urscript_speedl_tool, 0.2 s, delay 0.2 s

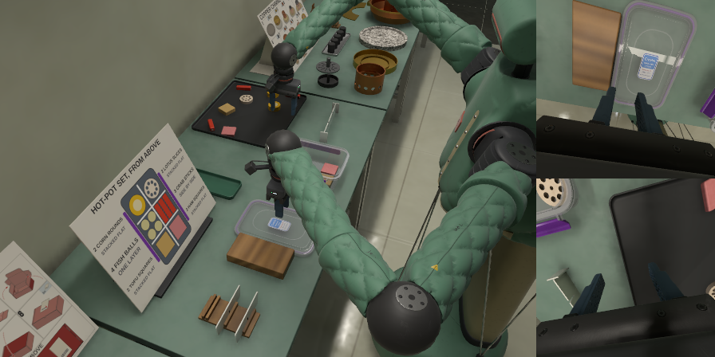R 51 936 1417, 0 100 0, -93 0 38, 68. L 35 901 883, 0 100 1, 39 -1 92, 31. Base. Camera 1863, 0 67 74, 100 0 0

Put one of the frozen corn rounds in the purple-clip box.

speedl(in_tool([-0.184, 0.123, 0.031, 0.00, 0.00, 0.00]), a=5) # right
rq_move(98) # right
speedl(in_tool([0.000, 0.000, 0.000, 0.00, 0.00, 0.00]), a=5) # left
rq_move(183) # left
set_base([0.000, 0.000, 0.00])
